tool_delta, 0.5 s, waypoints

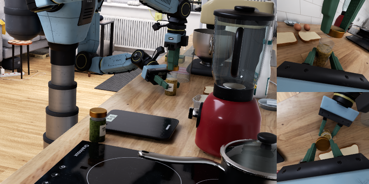R 150 341 1527, 0 100 0, 37 0 93, 45. L 152 420 1544, 55 26 -80, -82 -1 -57, 43. Camera 1368, 2 28 96, 100 -7 0

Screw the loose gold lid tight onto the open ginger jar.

R506522501499500500490 L500500500500500500490
